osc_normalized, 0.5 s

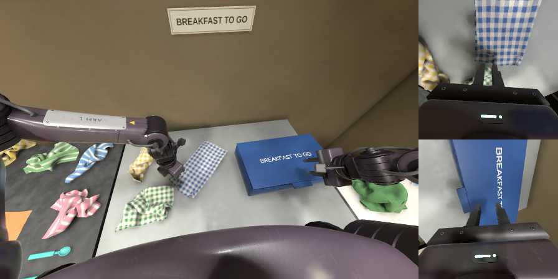R 318 -418 189, 46 1 -89, 89 1 46, 34. L 403 103 88, 0 0 -100, -70 -71 0, 16. Base. Head -8 52. Camera 129 -13 668, 61 -8 -79, -14 -99 0

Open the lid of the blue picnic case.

[-0.248, -0.001, -0.215, 0.016, -0.317, 0.017, 0.38, -0.002, 0.001, 0.001, 0.000, 0.000, 0.000, 0.72, 0.000, 0.000, 0.000, 0.000, 0.000]
